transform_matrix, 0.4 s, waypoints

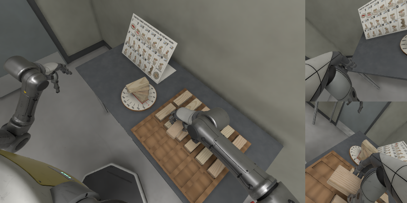R 489 -291 888, -1 0 -100, 40 92 0, 45, tips 13 19 134, 26 81 135, 7 81 136, -11 47 60. L 476 335 949, -1 0 -100, -97 -26 1, 104, tips 9 10 133, 25 -112 135, 6 -113 135, -11 -113 131. Base. Camera 175 -276 1587, 48 19 -86, 37 -93 1
right matrix: -0.916 0.402 -0.006 0.489 0.402 0.916 -0.001 -0.291 0.005 -0.004 -1.000 0.888; gripper: 0.045; thumb: 0.013 0.019 0.134; index: 0.026 0.081 0.135; middle: 0.007 0.081 0.136; ring: -0.011 0.047 0.060
left matrix: 0.259 -0.966 -0.007 0.476 -0.966 -0.259 -0.001 0.335 -0.001 0.007 -1.000 0.949; gripper: 0.104; thumb: 0.009 0.010 0.133; index: 0.025 -0.112 0.135; middle: 0.006 -0.113 0.135; ring: -0.011 -0.113 0.131
base: 0.000 0.000 0.000

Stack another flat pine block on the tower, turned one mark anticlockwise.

right matrix: -0.926 0.377 -0.003 0.551 0.377 0.926 0.000 -0.209 0.003 -0.001 -1.000 0.905; gripper: 0.030; thumb: 0.013 0.036 0.132; index: 0.025 0.073 0.134; middle: 0.007 0.072 0.134; ring: -0.011 0.046 0.060
left matrix: 0.259 -0.966 -0.007 0.476 -0.966 -0.259 -0.003 0.335 0.001 0.008 -1.000 0.949
